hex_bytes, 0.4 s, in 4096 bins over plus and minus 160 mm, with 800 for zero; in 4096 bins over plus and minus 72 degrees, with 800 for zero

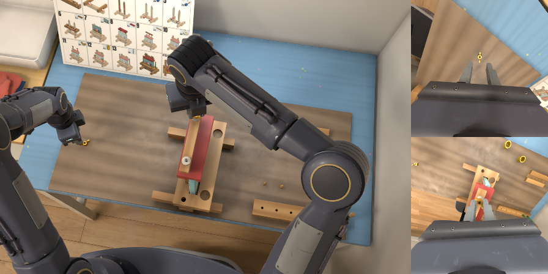R -31 853 379, 0 100 0, 97 0 23, 15. L -376 1076 409, 0 100 0, -35 0 94, 30. Base. Camera 1166, -1 94 35, 100 1 0

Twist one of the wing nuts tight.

8038058058017FF8AAFEB800800800800800800B90800800800
